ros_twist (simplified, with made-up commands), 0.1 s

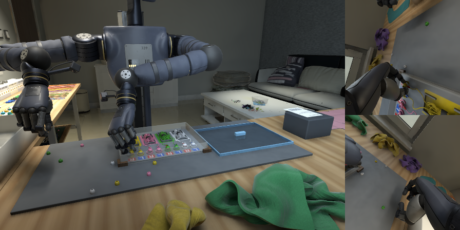R 504 -322 105, 0 0 -100, 100 0 0, 11, tips 17 29 106, 17 66 108, 6 43 74, -10 40 66, -21 39 60. L 523 -105 31, 13 32 -94, -77 63 11, 3, tips 15 -34 125, 16 -59 125, 7 -44 65, -10 -41 59, -21 -41 53. Base. Camera 1110 -147 324, -91 28 -30, 29 96 -2

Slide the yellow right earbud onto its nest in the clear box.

right_twist: {linear: {x: 0.000, y: 0.000, z: 0.000}, angular: {x: 0.00, y: 0.00, z: 0.00}}
right_gripper: {position: 0.011}
right_thumb: {thumb_x: 0.000, thumb_y: 0.000, thumb_z: 0.000}
right_index: {index_x: 0.000, index_y: 0.000, index_z: 0.000}
right_middle: {middle_x: 0.000, middle_y: 0.000, middle_z: 0.000}
right_ring: {ring_x: 0.000, ring_y: 0.000, ring_z: 0.000}
right_little: {little_x: 0.000, little_y: 0.000, little_z: 0.000}
left_twist: {linear: {x: 0.000, y: 0.000, z: 0.000}, angular: {x: 0.00, y: 0.00, z: 0.00}}
left_gripper: {position: 0.006}
left_thumb: {thumb_x: 0.000, thumb_y: 0.000, thumb_z: 0.000}
left_index: {index_x: 0.000, index_y: 0.000, index_z: 0.000}
left_middle: {middle_x: 0.000, middle_y: 0.000, middle_z: 0.000}
left_ring: {ring_x: 0.000, ring_y: 0.000, ring_z: 0.000}
left_little: {little_x: 0.000, little_y: 0.000, little_z: 0.000}
cmd_vel: {linear: {x: 0.000, y: 0.000}, angular: {z: 0.00}}
